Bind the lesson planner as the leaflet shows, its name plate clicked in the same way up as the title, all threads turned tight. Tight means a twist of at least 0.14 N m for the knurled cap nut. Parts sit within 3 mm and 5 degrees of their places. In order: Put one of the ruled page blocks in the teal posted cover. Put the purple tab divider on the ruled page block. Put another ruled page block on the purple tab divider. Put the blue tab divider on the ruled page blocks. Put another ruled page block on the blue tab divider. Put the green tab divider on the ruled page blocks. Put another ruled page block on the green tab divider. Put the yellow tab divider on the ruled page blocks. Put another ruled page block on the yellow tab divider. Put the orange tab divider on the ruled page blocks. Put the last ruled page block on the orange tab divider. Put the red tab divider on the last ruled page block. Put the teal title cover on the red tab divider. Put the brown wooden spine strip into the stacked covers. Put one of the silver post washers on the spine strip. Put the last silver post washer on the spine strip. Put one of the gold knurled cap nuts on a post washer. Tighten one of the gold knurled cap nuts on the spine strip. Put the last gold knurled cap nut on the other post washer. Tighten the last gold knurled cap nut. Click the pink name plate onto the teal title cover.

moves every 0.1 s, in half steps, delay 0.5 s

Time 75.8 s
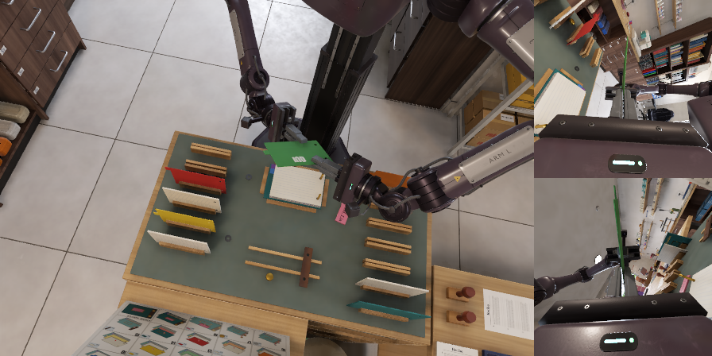C566 R538701366548461422490587451001e489680486 L542693351424525559510413549001e644616342

L500498504
hold
L502496502
L512494495
R498500504 L523492486
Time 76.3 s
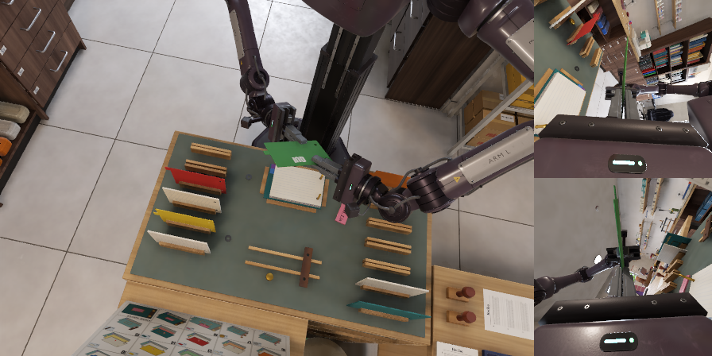C566 R538701366548461422490587451000e489679486 L542693351424525560510413549019e644616342

R493506514500502500500 L538488475496502498500
R491514519504504498500 L546488471490506495500
R499524514510510495500 L533494482482512493500
R508532503519518491500 L516502495477518488500
R517536493523522490500 L508506501475520486500
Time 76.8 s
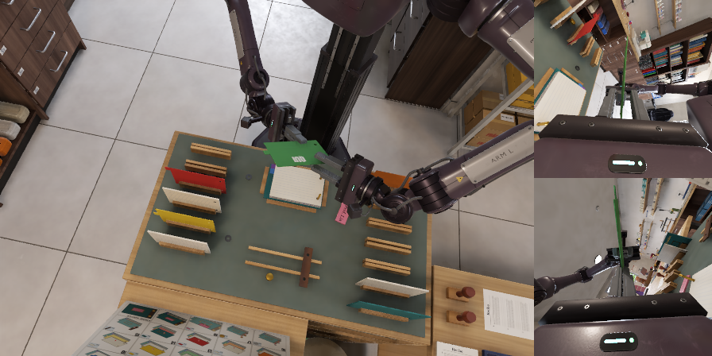C566 R538701367548461422491587451000e489679486 L543693350424525560510413549025e645616342

R519536487523522490500 L508508503475520486500
R521536487523522490500 L510508503475520486500
R523534488523522490500 L510508501475518486500
R521534489523522490500 L508506501475518486500
R521536489525522490500 L508506503475520486500
